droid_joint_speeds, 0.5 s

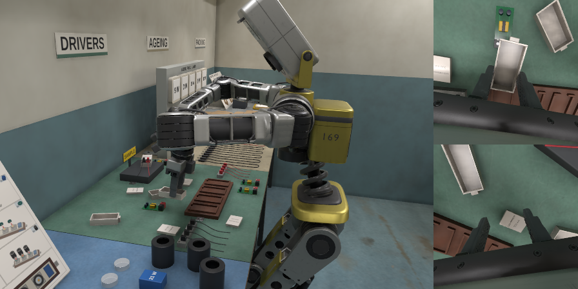R joints 94 23 -107 94 -87 75 29, 444 -66 68, 0 0 -100, 66 -75 0, 58. L joints 93 37 -106 118 77 -74 78, 391 111 69, 15 -1 -99, -10 -99 0, 39. Torso joints 385. Base. Camera 61 1097 545, 19 -94 -29, -98 -21 4

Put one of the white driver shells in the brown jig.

[-0.13, -0.58, 0.05, -0.67, 0.04, 0.03, -0.08, 0.47, -0.12, 0.00, -0.08, 0.60, -0.31, -0.15, 0.80, 0.70, 0.002, 0.000, 0.000, 0.000]
